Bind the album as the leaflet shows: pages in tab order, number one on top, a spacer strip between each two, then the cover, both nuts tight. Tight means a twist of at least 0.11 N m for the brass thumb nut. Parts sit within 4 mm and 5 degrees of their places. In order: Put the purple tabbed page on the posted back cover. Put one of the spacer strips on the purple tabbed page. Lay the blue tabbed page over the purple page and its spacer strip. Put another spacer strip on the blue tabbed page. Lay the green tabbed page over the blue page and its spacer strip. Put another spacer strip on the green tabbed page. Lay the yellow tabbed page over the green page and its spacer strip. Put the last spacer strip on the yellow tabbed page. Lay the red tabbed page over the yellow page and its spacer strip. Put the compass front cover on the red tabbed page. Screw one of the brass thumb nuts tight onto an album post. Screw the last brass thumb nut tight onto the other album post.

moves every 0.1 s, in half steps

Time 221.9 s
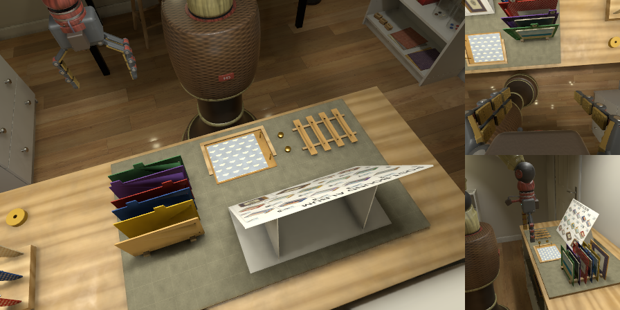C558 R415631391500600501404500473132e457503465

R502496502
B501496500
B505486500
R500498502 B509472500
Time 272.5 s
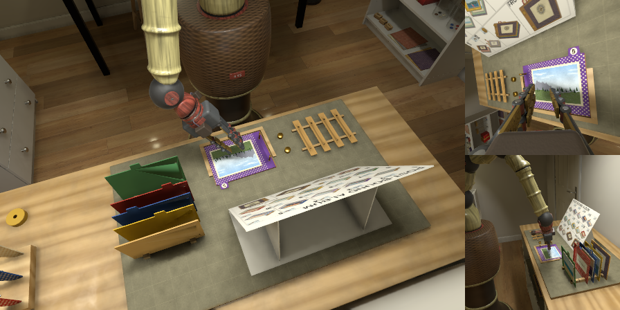C558 R495686375551586500416550480034e468537424

R564498517497492540500
R564498517500492538500
R564498517500492538500
R564498517498492538500
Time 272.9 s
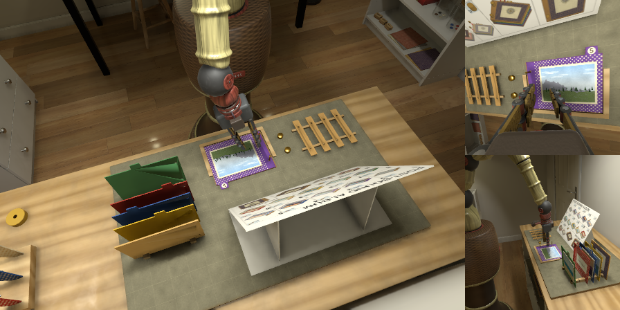C558 R508687378525597501407525475034e486529428

R562498517498492538500
R559498514498492534500
R547500512498494526500
R531500509499496518500
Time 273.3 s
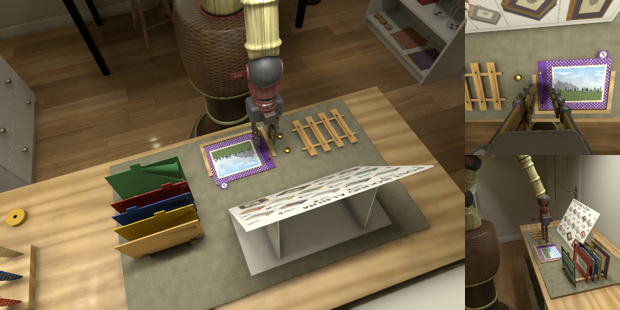C558 R519687381504600500405503469034e503526429

R513498506500498510500
R504496503
hold
hold
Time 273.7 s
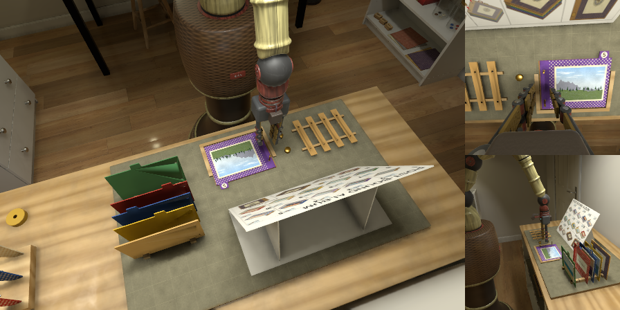C558 R520687381500600500405500469034e506526429

hold
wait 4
R496498501
R494498501
hold
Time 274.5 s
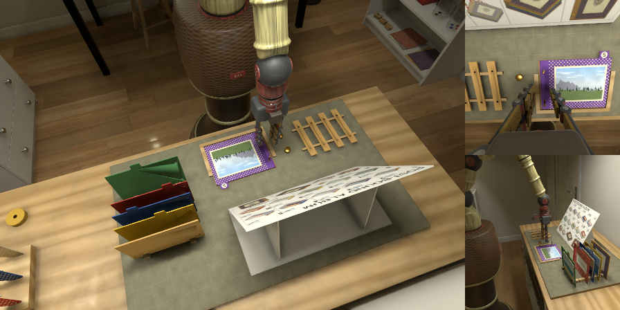C558 R520687381500600500405500469034e506526429

hold
hold
R506496503
R519498507
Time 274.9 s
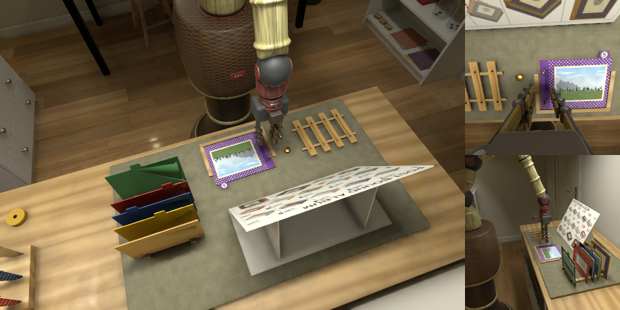C558 R520687381500600500405500469034e506526429

R546500514
R573504522
R595506528
R602506531
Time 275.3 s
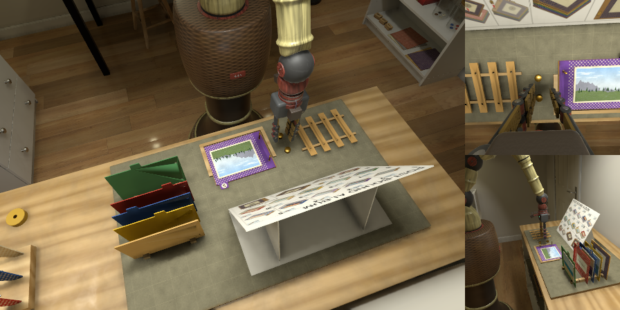C558 R535689385500600500405500469034e514527431

R598504531
R587504527
R560502518
R533500512
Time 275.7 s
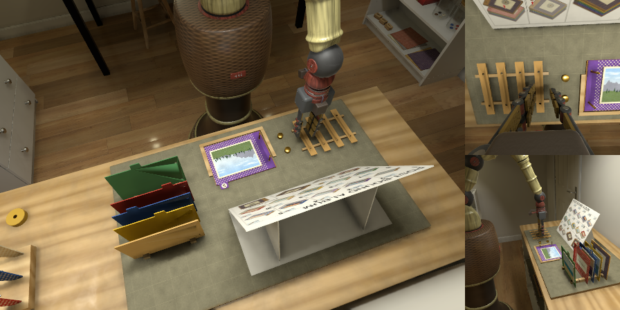C558 R551690390499600500405499469034e525529434

hold
R502496502
hold
hold
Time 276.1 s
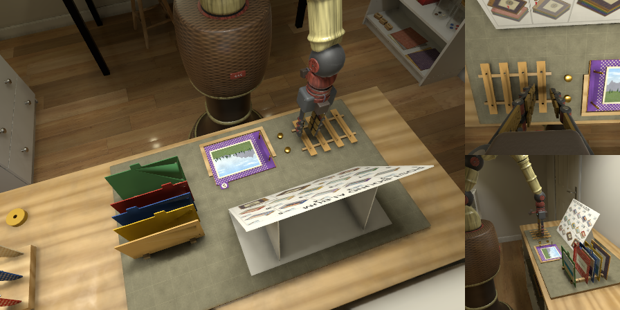C558 R552690390500600500405500469034e526530434

hold
R498504502
R500514502
R500528502
R500534500
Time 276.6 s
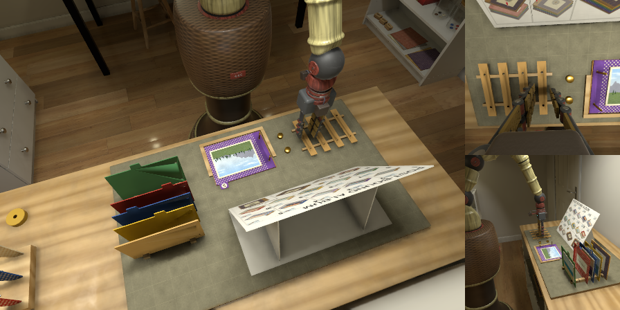C558 R552693390500600500405500469034e527532433

R498528502
R498516502498500500500
hold
R498500502
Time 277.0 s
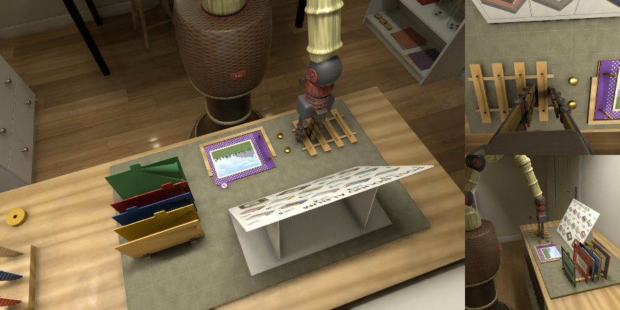C558 R552698390500600500405500469034e528535431

hold
R498498502500500500466
hold
hold
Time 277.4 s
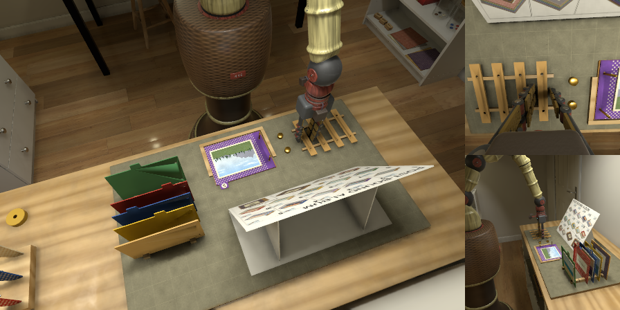C558 R552698390500600500405500469033e528535431

hold
hold
hold
hold
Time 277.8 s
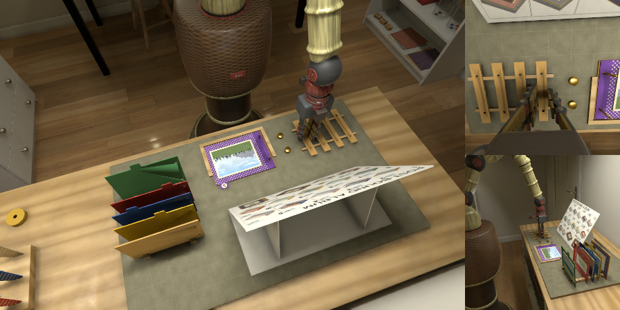C558 R552698390500600500405500469021e528535431

hold
hold
hold
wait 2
R498492502
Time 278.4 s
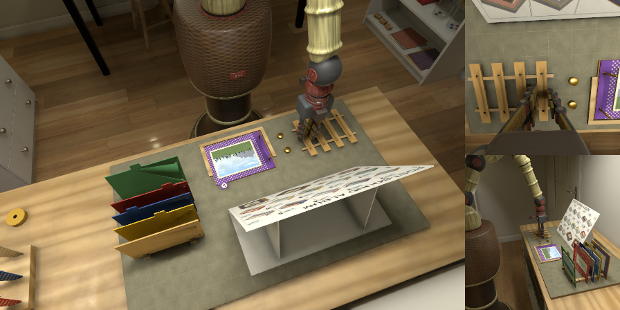C558 R552698390500600500405500469020e528535431

R494484501
R482464497
R467450492
R440452484
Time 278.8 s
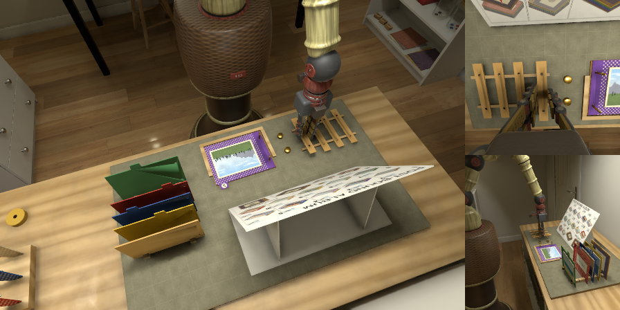C558 R550692389500600499405500469020e525531433

R415468478
R395486474
R391496472
R401500473
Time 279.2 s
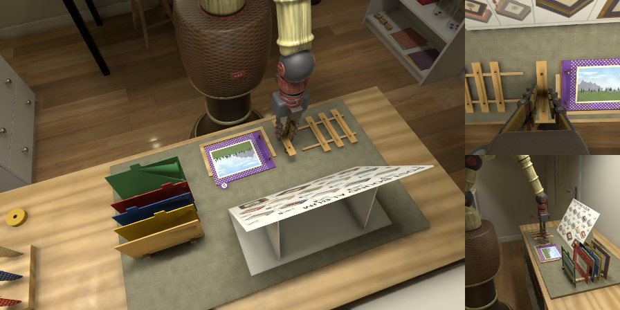C558 R531689384501600500405501469020e513528431

R417500478
R443502486
R466504494
R486504500
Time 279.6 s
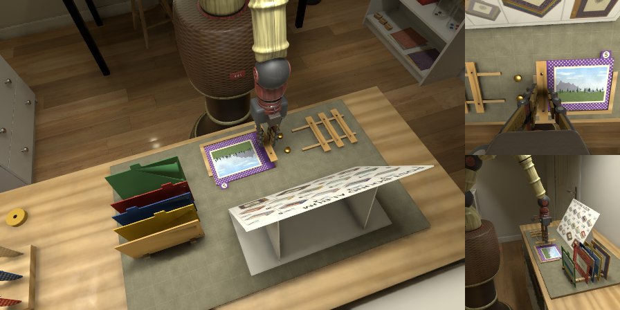C558 R519690381501600500405501469020e506528428

R494502499
hold
hold
hold
hold
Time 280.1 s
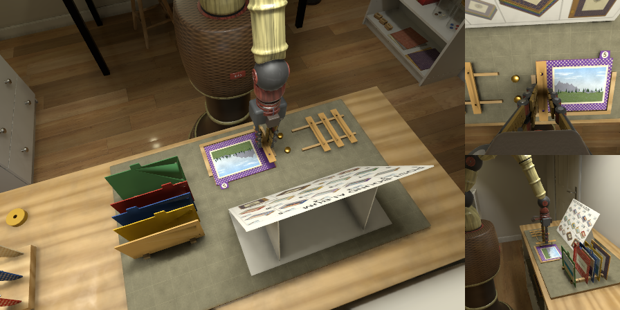C558 R518690380500600500405500469020e506529428

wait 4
R502498502
R502500502
R502504502
R498508502
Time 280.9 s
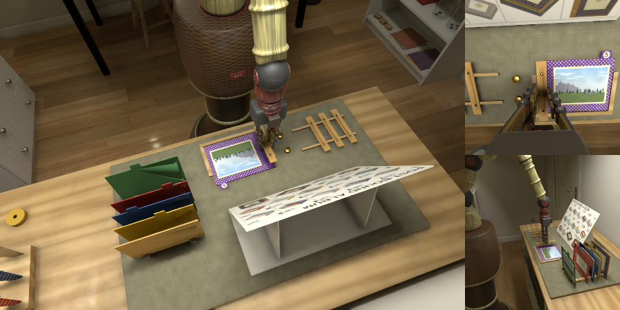C558 R519691381500600500405500469020e506529428

R498510502
R498510502
R498508502
R497508504
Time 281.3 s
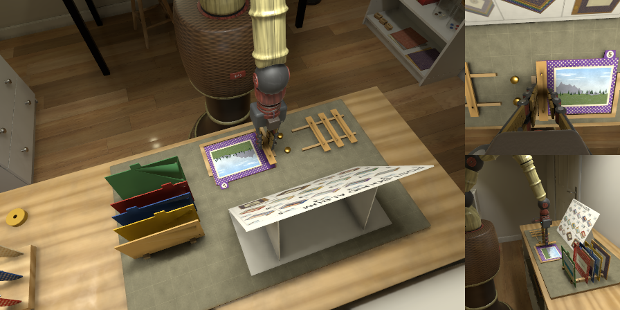C558 R519694381500600500405500469020e507531426

R497508504
R498510502
R498508500
R498508502
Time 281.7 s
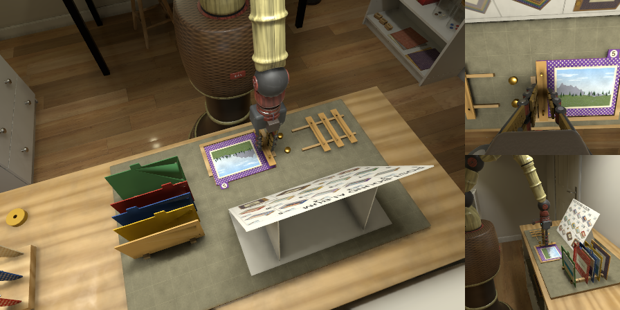C558 R519696381500600500405500469020e507532425

R498508502
R498508502
hold
hold
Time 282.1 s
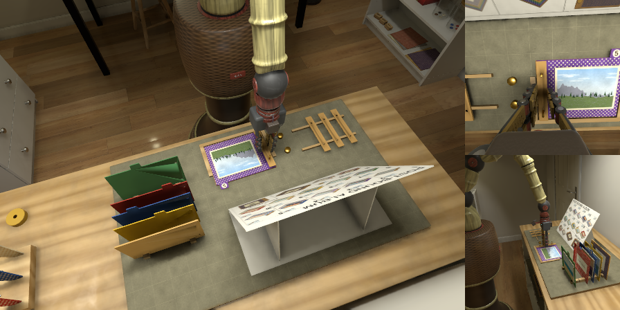C558 R519697381500600500405500469020e507534424

R498496502
hold
hold
hold
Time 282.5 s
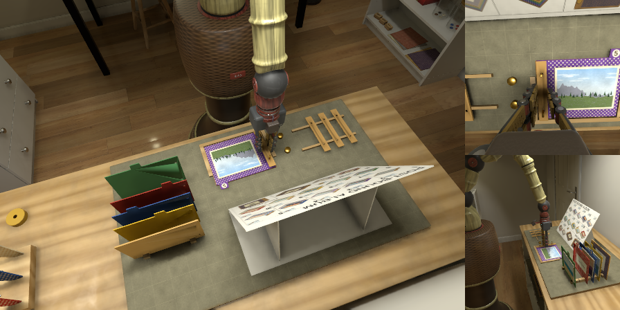C558 R519697381500600500405500469020e507534424

hold
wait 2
R500498502500500500510
hold
hold
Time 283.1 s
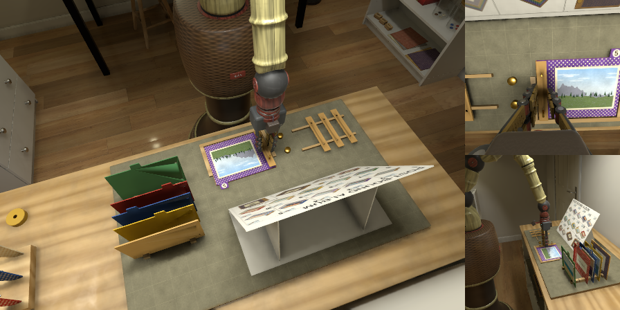C558 R519697381500600500405500469021e507534424

hold
hold
hold
hold
hold
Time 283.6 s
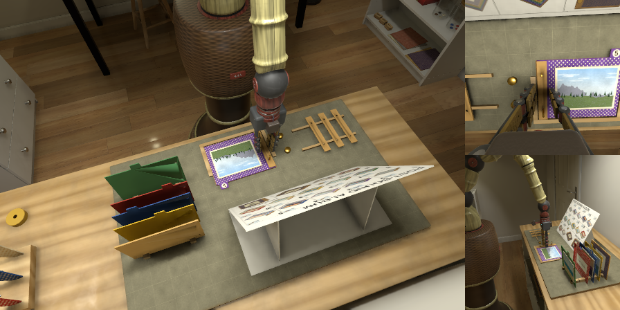C558 R519697381500600500405500469030e507534424

R498490502
R498478502498500500483
R498452500498496500500
R498430502498492498500
